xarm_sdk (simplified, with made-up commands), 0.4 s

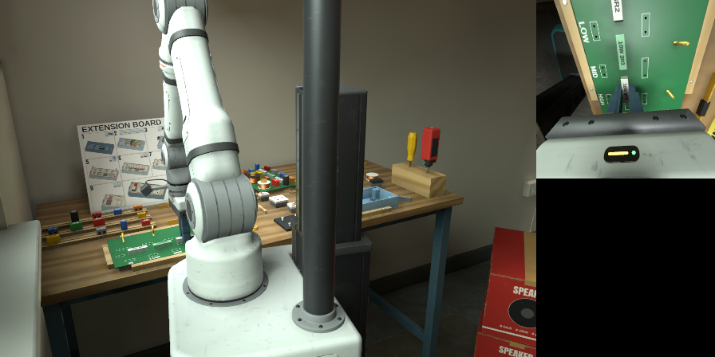R 123 -346 32, 0 1 -100, 22 -98 -1, 11. Base. Camera 142 766 544, -21 -93 -31, -97 23 -2
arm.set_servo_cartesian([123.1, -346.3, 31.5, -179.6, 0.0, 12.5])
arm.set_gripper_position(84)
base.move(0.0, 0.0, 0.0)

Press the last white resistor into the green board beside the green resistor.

arm.set_servo_cartesian([123.1, -346.3, 27.6, -179.6, 0.0, 12.5])
arm.set_gripper_position(0)
base.move(0.1, 0.0, 0.0)
